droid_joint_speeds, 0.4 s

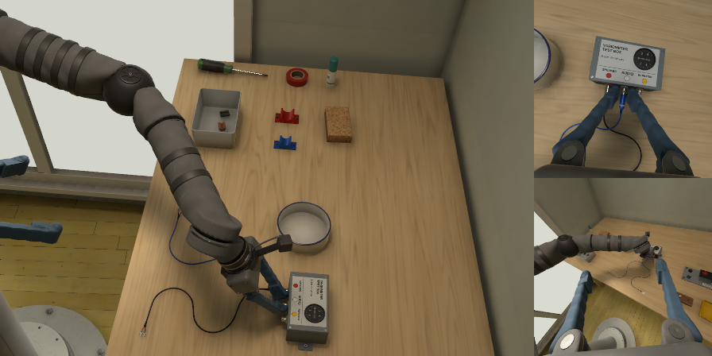R joints 68 52 -33 144 -127 90 12, 424 -86 423, 55 66 -50, 75 -66 -5, 124. L joints 78 8 -96 53 -144 74 47, 765 73 40, 49 10 -87, 20 -98 0, 15. Camera 871 -519 1103, -16 64 -75, 96 28 4

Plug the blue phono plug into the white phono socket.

[0.00, 0.00, 0.00, 0.00, 0.00, 0.00, 0.00, 0.00, 0.07, 0.15, -0.39, 0.61, -0.42, -0.03, 0.80, 0.88]
